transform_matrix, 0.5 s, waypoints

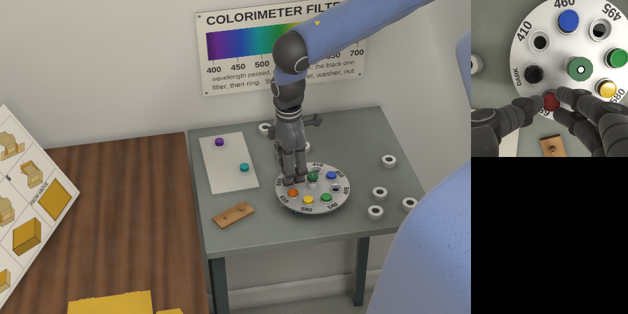R 678 -2 77, 0 0 -100, -98 21 0, 12, tips 0 -19 177, 15 16 178, -15 16 178. Camera -438 681 1226, 69 -33 -64, -47 -88 -5
matrix: -0.210 -0.978 -0.002 0.678 -0.978 0.210 0.003 -0.002 -0.002 0.002 -1.000 0.077; gripper: 0.012; thumb: 0.000 -0.019 0.177; index: 0.015 0.016 0.178; middle: -0.015 0.016 0.178

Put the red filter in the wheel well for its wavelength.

matrix: -0.209 -0.978 -0.002 0.679 -0.978 0.209 0.003 -0.001 -0.003 0.003 -1.000 0.072; gripper: 0.000; thumb: 0.000 -0.011 0.174; index: 0.015 0.011 0.176; middle: -0.015 0.012 0.176
